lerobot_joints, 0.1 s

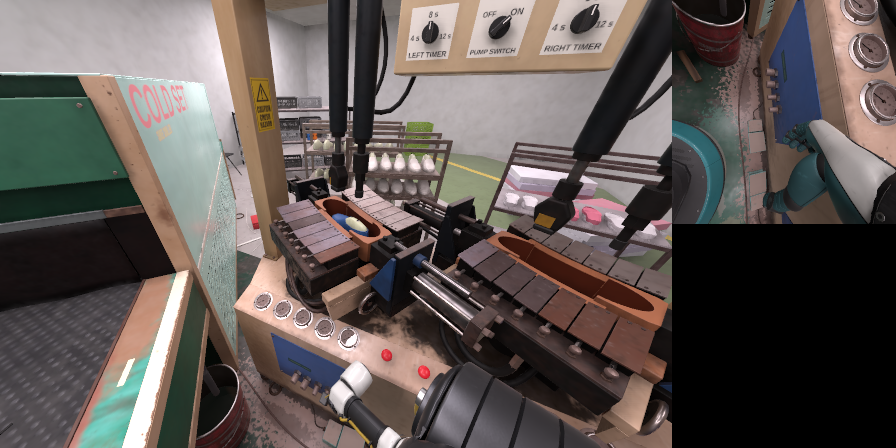R joints -8 10 70 6 -52 16, 262 -321 631, -41 11 -90, 86 -28 -43, 78, tips 15 0 124, 21 93 126, 4 93 125, -13 94 122, -28 95 107. Torso joints 448. Base. Head -43 31. Camera 56 -65 1574, 62 -58 -52, -68 -73 0
{"j1.pos": -7.8, "j2.pos": 10.1, "j3.pos": 70.0, "j4.pos": 5.8, "j5.pos": -51.6, "j6.pos": 16.5, "grip.pos": 81, "thumb_x.pos": 15.0, "thumb_y.pos": 0.3, "thumb_z.pos": 124.1, "index_x.pos": 20.6, "index_y.pos": 93.5, "index_z.pos": 125.5, "middle_x.pos": 3.6, "middle_y.pos": 93.5, "middle_z.pos": 125.1, "ring_x.pos": -12.6, "ring_y.pos": 94.0, "ring_z.pos": 121.6, "little_x.pos": -27.8, "little_y.pos": 95.1, "little_z.pos": 107.0, "t1.pos": 448.4, "forward.pos": 0.0, "left.pos": 0.0, "turn_left.pos": 0.0, "pan.pos": -43.0, "tilt.pos": 31.5}

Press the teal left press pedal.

{"j1.pos": -8.9, "j2.pos": 10.7, "j3.pos": 64.9, "j4.pos": 8.9, "j5.pos": -44.7, "j6.pos": 11.9, "grip.pos": 81, "thumb_x.pos": 14.7, "thumb_y.pos": -0.2, "thumb_z.pos": 124.4, "index_x.pos": 20.6, "index_y.pos": 93.8, "index_z.pos": 125.5, "middle_x.pos": 3.5, "middle_y.pos": 93.9, "middle_z.pos": 124.9, "ring_x.pos": -12.6, "ring_y.pos": 94.1, "ring_z.pos": 121.6, "little_x.pos": -27.8, "little_y.pos": 95.0, "little_z.pos": 107.1, "t1.pos": 448.4, "forward.pos": 0.1, "left.pos": 0.0, "turn_left.pos": 0.0, "pan.pos": -42.8, "tilt.pos": 31.5}
